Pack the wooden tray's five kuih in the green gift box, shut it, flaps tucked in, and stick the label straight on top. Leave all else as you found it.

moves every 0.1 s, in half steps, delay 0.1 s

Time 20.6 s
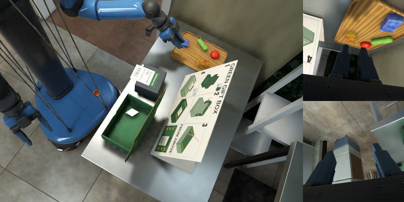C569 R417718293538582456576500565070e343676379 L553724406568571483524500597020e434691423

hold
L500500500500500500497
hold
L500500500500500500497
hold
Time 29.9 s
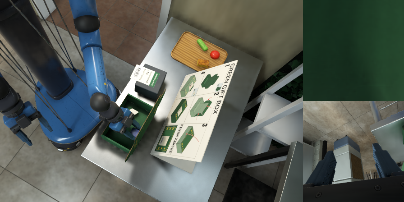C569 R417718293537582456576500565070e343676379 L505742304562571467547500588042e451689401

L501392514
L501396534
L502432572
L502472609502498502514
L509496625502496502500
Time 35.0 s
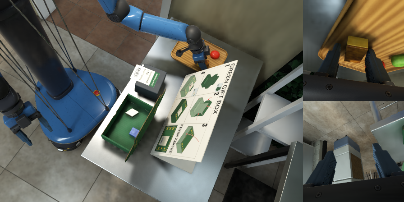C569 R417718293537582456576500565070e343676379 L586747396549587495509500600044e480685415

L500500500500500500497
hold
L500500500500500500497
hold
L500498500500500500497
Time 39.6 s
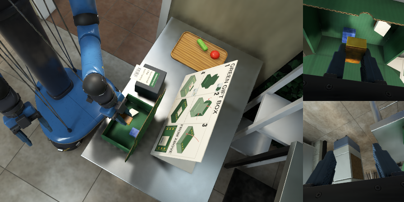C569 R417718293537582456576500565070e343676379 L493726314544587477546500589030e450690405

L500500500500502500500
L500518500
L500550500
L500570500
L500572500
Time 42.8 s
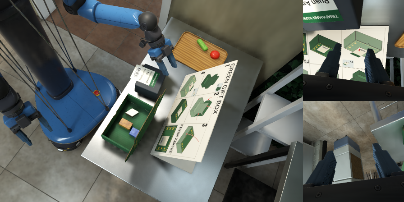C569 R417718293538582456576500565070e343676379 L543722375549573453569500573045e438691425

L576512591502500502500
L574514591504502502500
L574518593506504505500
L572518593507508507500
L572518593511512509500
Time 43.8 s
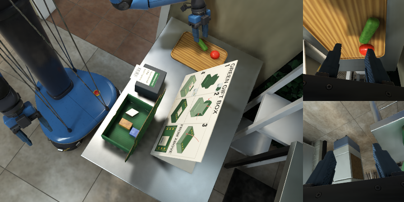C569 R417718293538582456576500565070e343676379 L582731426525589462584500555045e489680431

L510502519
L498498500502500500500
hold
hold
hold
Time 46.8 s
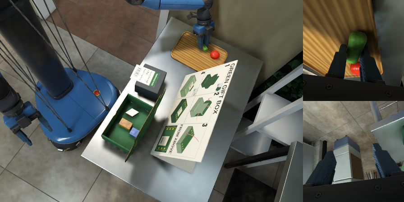C569 R417718293537582456576500565070e343676379 L587747422523591465585500553025e497676430

L500500500500500500497
hold
L500500500500500500497
hold
L500500500500500500497
hold
L500500500500500500497
hold
hold
L500498500500500500497
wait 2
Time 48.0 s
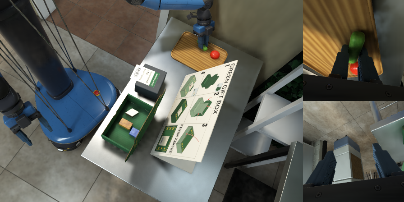C569 R417718293537582456576500565070e343676379 L587747422522591464585500553021e497676430

L498462500
L491426493498500498500
L467424465494494495500
L440440434490490495500
L423458419489488493500
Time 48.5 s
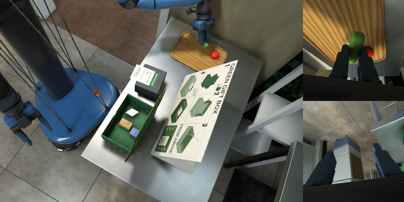C569 R417718293537582456576500565070e343676379 L580732415526589462582500557020e485683427

L419474414487486491500
L418484412487486491500
L418484412489486491500
L418480412493488493500
L417476414494490495500
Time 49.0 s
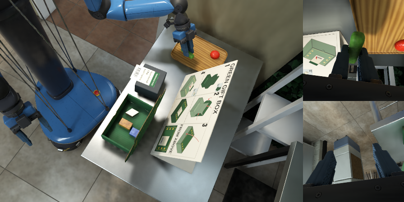C569 R417718293537582456576500565070e343676379 L557726391539583459574499567020e456691421

L417474416494490497500
L417472416496492500500
L419472416500494502500
L421476415502494502500
L421482413500496502500
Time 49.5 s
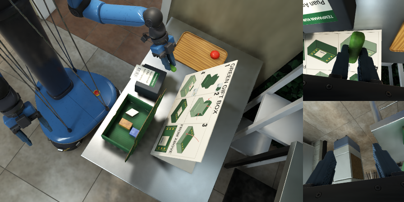C569 R417718293537582456576500565070e343676379 L534719368542582461568499573020e440691425

L422488409500496502500
L424496407
L428504403
L433512402500498502500
L435516400502494504500
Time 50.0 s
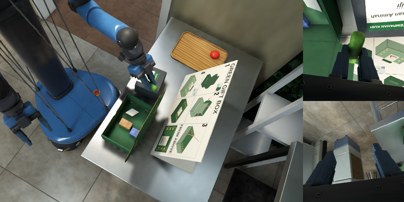C569 R417718293537582456576500565070e343676379 L513718343543582463566499575020e443691427

L439518398503490506500
L441518398505486509500
L441520398507484511500
L441520398507482513500
L443520398507482513500
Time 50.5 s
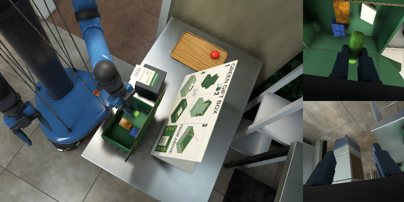C569 R417718293537582456576500565070e343676379 L496724315541587474554499584020e451690406

L446518405507482513500
L467510443503488508500
L489500483
hold
hold
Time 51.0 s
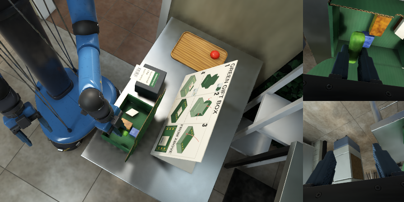C569 R417718293538582456576500565070e343676379 L489726302538590481546499589020e452686391

L500500502
L500500498500500502500
L500518498
L500550500
L500572502
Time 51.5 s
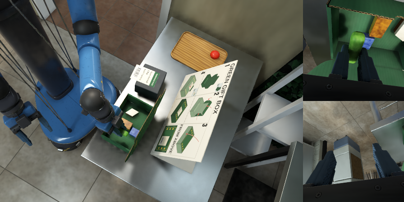C569 R417718293538582456576500565070e343676379 L489732302537591481547500589020e452686392

L502574502
L502562500500502502500
L500548500
L500530500498500500510
L500512500
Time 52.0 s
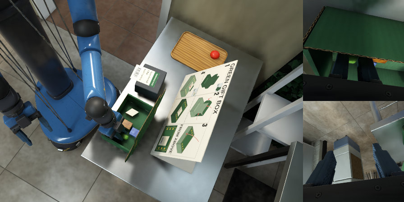C569 R417718293537582456576500565070e343676379 L489747302537591480547500588020e452686392

L498500500500500500500
hold
L500500500
hold
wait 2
L500456500
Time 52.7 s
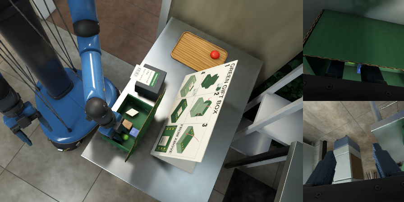C569 R417718293537582456576500565070e343676379 L489747302537591480547500588030e452686392

L502412502
L507392509498498498500
L518394524497496494522
L541426558493488485500
L562468592492482477540
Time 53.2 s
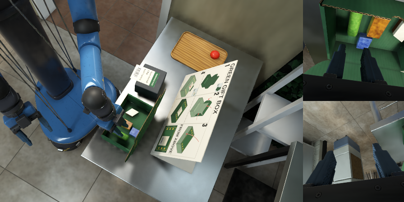C569 R417718293538582456576500565070e343676379 L492724306540589478545501589030e452688397

L571492609492480473540
L572498611492482475538
L570500611494484479500
L568500611495486486500
L566496610499490492500
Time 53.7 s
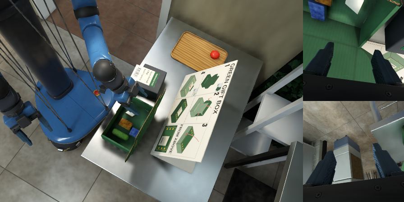C569 R417718293538582456576500565070e343676379 L511722335560577481530501595074e447691421

L567494608500492496500
L571496605500494498500
L575498603502494498500
L582500598
L586502592500498500500
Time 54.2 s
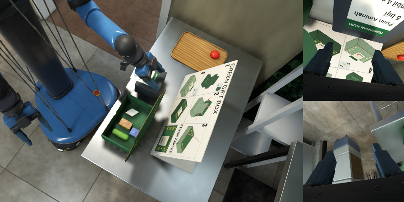C569 R417718293538582456576500565070e343676379 L531722363563576484524500597074e439691429

L588502588
L593502587502498502500
L597506583502494502500
L599512581502490504500
L600516575503486508500
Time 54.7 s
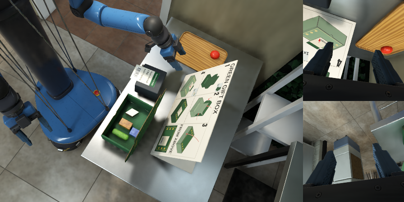C569 R417718293538582456576500565070e343676379 L557723386562577486521501598074e449691421

L602520571503482510500
L604524568503478510500
L607528564501474512500
L607532558501470516500
L598530551501468516500
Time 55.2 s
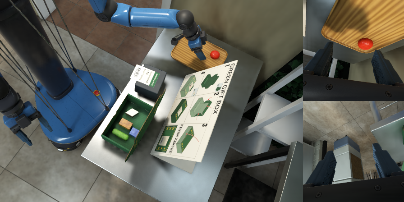C569 R417718293538582456576500565070e343676379 L586730405555584498501501600074e478686417

L561518532501480510500
hold
L500498500500498500500
hold
hold
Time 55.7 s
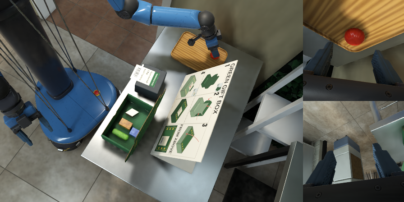C569 R417718293537582456576500565070e343676379 L596734410549587505489500599074e488681417

L524528502
L544558506
L538564505
L518554502
L504528500
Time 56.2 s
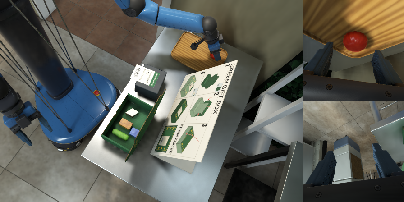C569 R417718293537582456576500565070e343676379 L603745411549587505489500599074e497676416

L500506500
hold
L500500500500500500497
L500500500
hold
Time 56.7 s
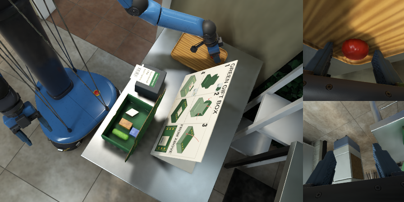C569 R416718293538582456576500565070e343676379 L603747410549587505489500599074e498675416

L500500500500500500497
hold
L498498502500500500497
hold
L500500500500500500497
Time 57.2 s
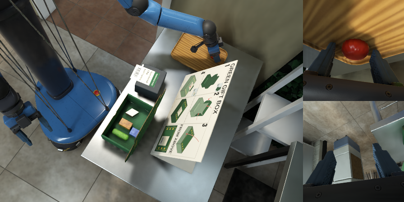C569 R417718293538582456576500565070e343676379 L603747411549587505489500599066e498675416

hold
L500500500500500500497
L500500500
L500500500500500500497
hold
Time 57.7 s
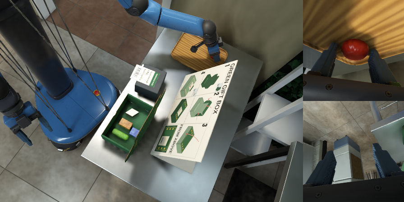C569 R417718293537582456576500565070e343676379 L603747411549587505489500599057e498675416

L500498500500500500497
hold
L500500500500500500497
hold
L500500500500500500497
